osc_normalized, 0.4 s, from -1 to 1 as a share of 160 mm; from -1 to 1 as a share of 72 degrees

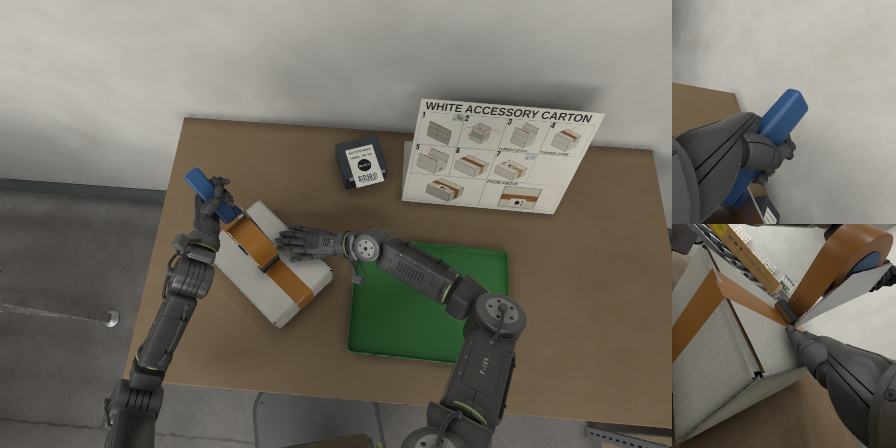R 511 -81 63, 16 31 -94, 28 90 35, 25, tips 47 87 63, 23 120 81, 4 129 86, -15 121 82, -33 104 70. L 613 50 317, 57 -80 17, -80 -49 35, 0, tips 30 -57 83, 18 -40 97, 5 -24 69, -7 -21 70, -17 -27 71. Base. Camera 237 -105 1066, 32 -5 -95, -17 -99 0

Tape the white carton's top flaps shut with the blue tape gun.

[0.000, 0.000, 0.000, 0.000, 0.000, 0.000, 0.75, 0.000, 0.000, 0.000, 0.000, 0.000, 0.000, 0.000, 0.000, 0.000, 0.000, 0.000, 0.000, 0.000, 0.000, 0.000, 0.228, 0.169, -0.039, -0.017, 0.027, -0.003, 1.00, 0.000, 0.000, 0.000, 0.000, 0.000, 0.000, 0.000, 0.000, 0.000, 0.000, 0.000, 0.000, 0.000, 0.000, 0.000, 0.000, 0.000, 0.000]
